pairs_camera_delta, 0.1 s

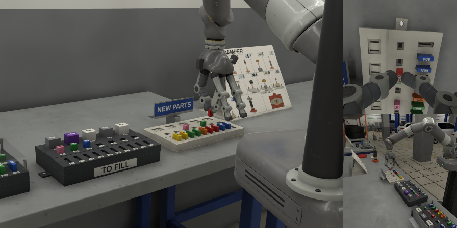R 123 -25 1372, -3 96 28, 63 24 -74, 4, tips 0 -16 175, 30 105 172, 0 12 177, -30 103 172. Camera 1317, 4 -96 -29

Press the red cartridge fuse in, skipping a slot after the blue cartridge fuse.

position x=-19 y=-11 z=-21 rotation rx=-0.4 ry=+0.6 rz=-0.4 grip=-4 thumb thumb_x=+0 thumb_y=+33 thumb_z=-20 index index_x=+0 index_y=-1 index_z=+1 middle middle_x=+0 middle_y=-48 middle_z=-35 ring ring_x=+0 ring_y=-6 ring_z=+2
